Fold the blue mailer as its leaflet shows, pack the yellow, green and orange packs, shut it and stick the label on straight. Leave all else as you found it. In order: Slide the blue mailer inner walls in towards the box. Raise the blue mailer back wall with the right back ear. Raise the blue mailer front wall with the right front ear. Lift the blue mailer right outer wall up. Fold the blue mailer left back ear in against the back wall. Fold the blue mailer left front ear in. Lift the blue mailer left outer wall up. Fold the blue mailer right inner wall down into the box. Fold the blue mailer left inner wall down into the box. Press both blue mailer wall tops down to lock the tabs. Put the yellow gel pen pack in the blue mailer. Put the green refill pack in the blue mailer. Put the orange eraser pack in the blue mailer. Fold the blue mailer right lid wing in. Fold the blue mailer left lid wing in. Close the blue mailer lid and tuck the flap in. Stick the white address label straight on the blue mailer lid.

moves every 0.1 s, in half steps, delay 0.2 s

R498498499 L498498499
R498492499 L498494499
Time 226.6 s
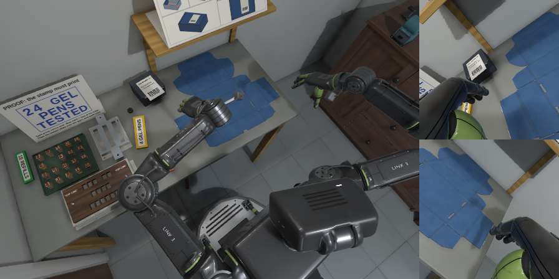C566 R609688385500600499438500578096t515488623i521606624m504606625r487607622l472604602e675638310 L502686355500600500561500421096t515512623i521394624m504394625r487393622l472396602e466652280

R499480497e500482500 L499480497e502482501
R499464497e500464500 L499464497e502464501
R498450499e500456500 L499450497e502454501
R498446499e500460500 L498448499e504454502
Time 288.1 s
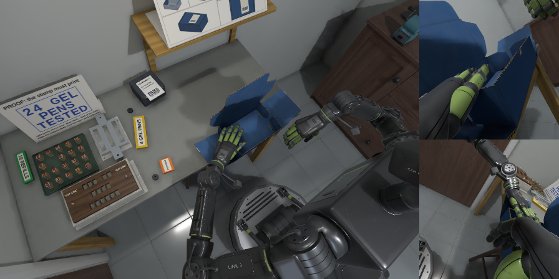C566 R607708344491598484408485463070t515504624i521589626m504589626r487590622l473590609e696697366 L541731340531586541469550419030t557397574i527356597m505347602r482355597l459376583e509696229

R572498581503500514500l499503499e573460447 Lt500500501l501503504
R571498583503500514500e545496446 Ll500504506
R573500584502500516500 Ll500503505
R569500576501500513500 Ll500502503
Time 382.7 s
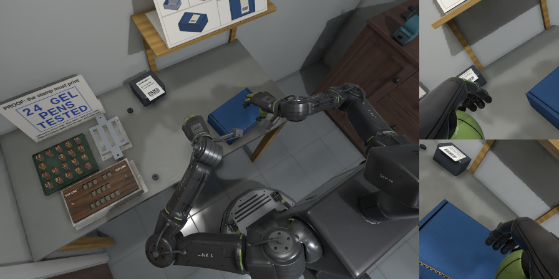C566 R560700373490599511435485575057t515511624i521582625m504583625r488582621l473585609e650676378 L506688342507597524545518413064t515491625i521411626m504412625r488410622l473408608e483680248

R579462580501492503500
R568466569501492503500
R553474554502494501500
R532484531502496501500
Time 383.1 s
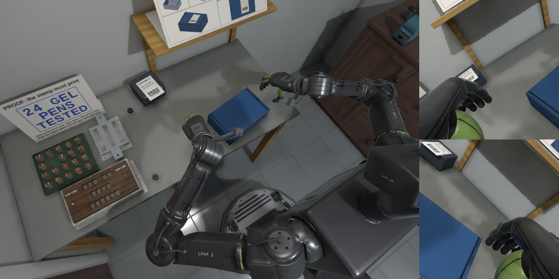C566 R576692391488599511430483570056t515511624i521582625m504583625r488582621l473585609e673669377 L506688342507597523545518412070t515496625i521411626m504410625r488410622l473408608e483680248

R512492512
hold
hold
hold
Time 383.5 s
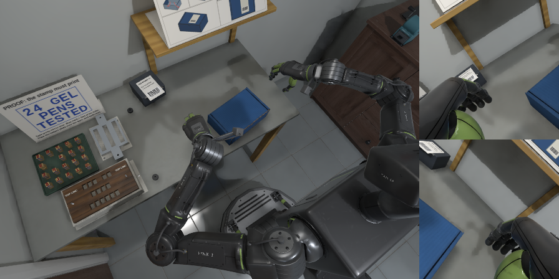C566 R584689399487598512428482567056t515511624i521582625m504583625r488582621l473585609e682666374 L506688342507597523545517412070t515496625i521411626m504410625r488410622l473408608e483680248

hold
hold
R499500497
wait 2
L499498502m500501500r500501500l500501500
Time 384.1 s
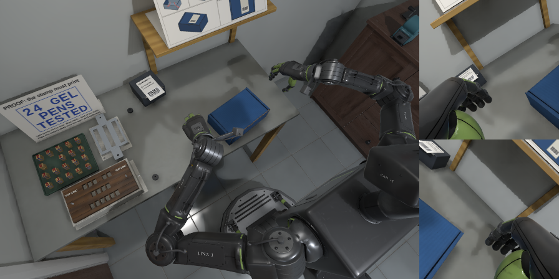C566 R583689399487598512428482567056t515511624i521582625m504583625r488582621l473585609e682666374 L506688342507597523545517412070t515496625i521411626m504410625r488410622l473408608e483680248

L485496513501498503500t500490500i500511500m500512500r500512500l500512501
L466494529502496505500l499513501
R501500498 L442494549505492509500t500490500i500511500m500512500r500512500l499512500
L424494565506488511500t500491500i500512500m500512500r500512500l500511500
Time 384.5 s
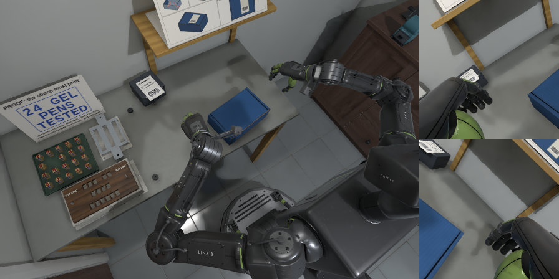C566 R583689399487598512428482567056t515511624i521582625m504583625r488582621l473585609e682666374 L504687344506597524546518413059t515491625i521417626m504417625r488417622l473416609e483680249

R501498498 L418502573505486513500t500491500i500513500m500512500r500512500l500510500
L417508575507486514500t500490500i500506500m500505500r500505500l500505500
L418510573507488514500t500499499i500502499r500503500l500503500
L418510573507488514500t500491498i500507498m500504499
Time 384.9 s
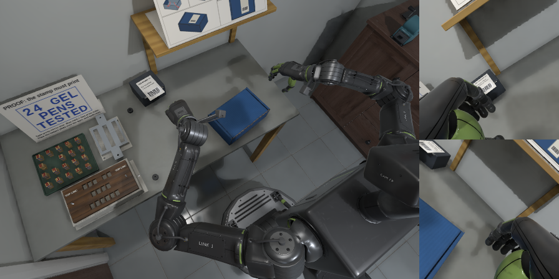C566 R583689399487598512428482567056t515511624i521582625m504583625r488582621l473585609e682667374 L487688359496596527551525417032t515479625i521432626m504432625r488432622l472430609e484681258

L418512573509486515500t499495500i500502500m500503500
L418512573509486515500t500491498i500503499m500502499e517492557
L418512573507486514500t500500501i500498501m500500501
L421512572507486514500
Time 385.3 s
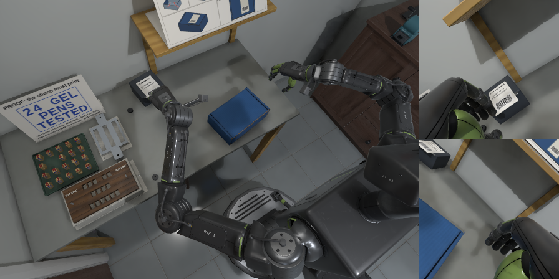C566 R583689399487598512428482567056t515511624i521582625m504583625r488582621l473585609e682667374 L469691375485594530555533424021t515472624i521436625m504435625r488434622l473432609e487681269

L438512558506490511500
L456508540505492509500m500500499
L477502518
L494498504
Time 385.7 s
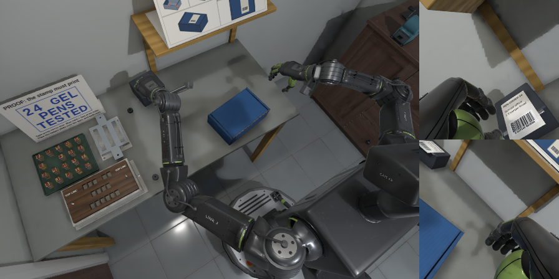C566 R583689399487598512428482567056t515511624i521582625m504583625r488582621l473585609e682667374 L453694389475592531558540429023t515472625i521435626m504435626r488434622l473432609e492678282

hold
L501498498502500501500
hold
hold
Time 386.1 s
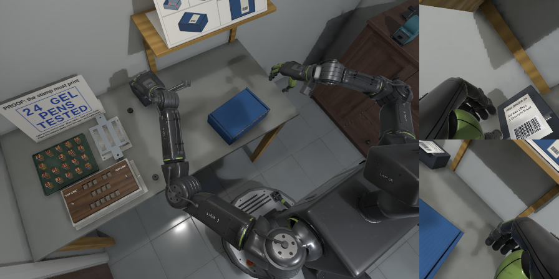C566 R583689399487598512428482567056t515511624i521582625m504583625r488582621l473585609e682667374 L452694391473591532559542431023t515472625i521435626m504435625r488434622l473432609e494677285

hold
hold
L499496497
hold
L499498497
L499498497
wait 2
L513512501509500508500
L526530505518500514500
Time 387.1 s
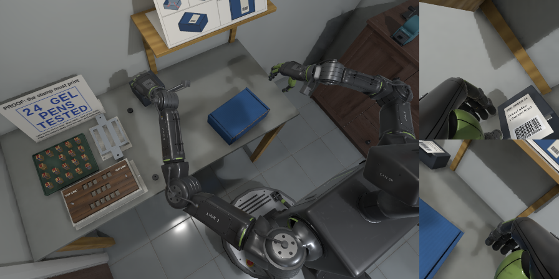C566 R583689399487598512428482567056t515511624i521582625m504583625r488582621l473585609e682667374 L451694391473591532558542431023t515472625i521435626m504435625r488434622l473432609e494677285

L536550507522500518500
L538556508524500519500
L526556505516500513500
L510546502
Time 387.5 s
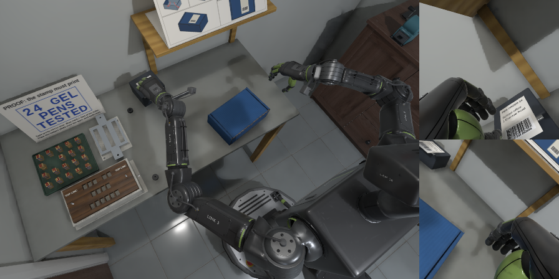C566 R583689399487598512428482567056t515511624i521582625m504583625r488582621l473585609e682667374 L455700392465584542554554436023t515472625i521435626m504435625r488434622l473432609e495686281

L502534501
L500526500
L491512505
L485502513e503484519
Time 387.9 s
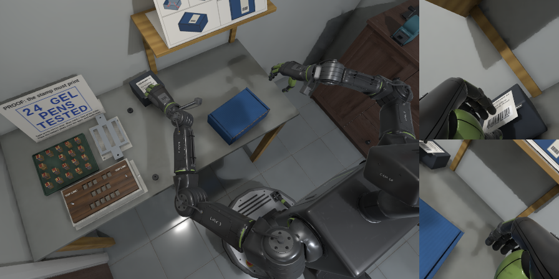C566 R584689399487598512428482567056t515511624i521582625m504583625r488582621l473585609e682667374 L459710394460579547550562440023t515472625i521435626m504435625r488434622l473432609e500694280

L485496520
L485496520t500494500i500506500m500504501r500506500l500505500
hold
L499494497t500494500i500506500m500505500r500506500l500505500
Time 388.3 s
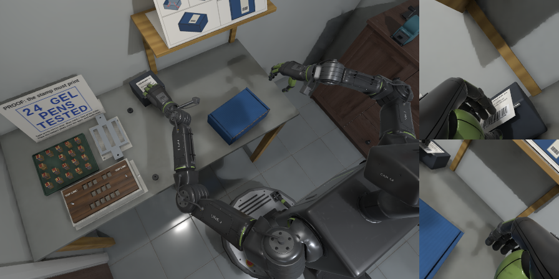C566 R583689399487598512428482567056t515511624i521582625m504583625r488582621l473585609e682666374 L456712396460579547550562440023t515472625i521435626m504435625r488434622l473432609e501692283

L503492493t500495500i500505500m500506500r500505500l500505500
L503492493t500496499i500503499m500502499l500504500
L504494495t501489497i500506498m500503499
L502496494t500499500i500501500m500502500
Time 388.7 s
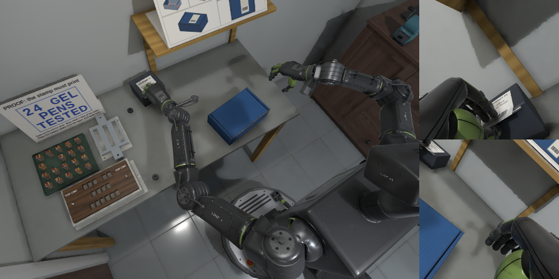C566 R584689399487598512428482567056t515511624i521582625m504583625r488582621l473585609e682666374 L455711397460579547550562439009t515465625i521442626m504441626r488441622l473438609e501691285

L502496494t500499500i500501500m500501500r500505500l500505500
Lt500497499i500504499
Lt500494497m500501499
Lt501493497i500504498r500503499
